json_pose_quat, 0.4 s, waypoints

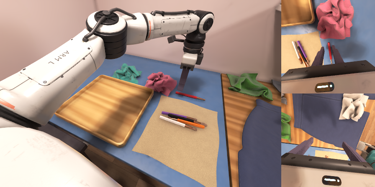R 521 -222 161, 0 0 -100, -99 -12 0, 128. L 609 111 59, 0 0 -100, 99 16 0, 34. Base. Head 32 42. Camera 141 44 398, 63 39 -67, 53 -85 0
{"right": {"position": [0.521, -0.222, 0.161], "rotation": [0.001, 0.749, -0.663, 0.002], "gripper": 0.128}, "left": {"position": [0.609, 0.111, 0.059], "rotation": [0.002, -0.648, -0.761, 0.002], "gripper": 0.034}, "base": [0.000, 0.000, 0.000], "head": [0.558, 0.733]}

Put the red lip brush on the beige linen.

{"left": {"position": [0.612, 0.113, 0.011], "rotation": [0.001, -0.651, -0.759, 0.000]}, "head": [0.561, 0.733]}
